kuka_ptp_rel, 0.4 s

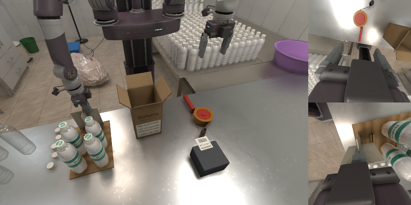R joints 31 52 31 86 12 14 -132, 385 -367 148, 0 6 -100, 100 0 0, 2. L joints 4 26 8 106 0 40 -4, 450 213 391, 0 0 -100, 0 -100 0, 94. Torso joints 973. Base. Camera 952 -189 690, -68 19 -71, 28 96 -1

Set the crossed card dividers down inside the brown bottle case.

R: PTP_REL {A1 0.09, A2 -1.90, A3 -0.14, A4 1.32, A5 -0.55, A6 0.70, A7 0.48}
R: GRIP(0.0)
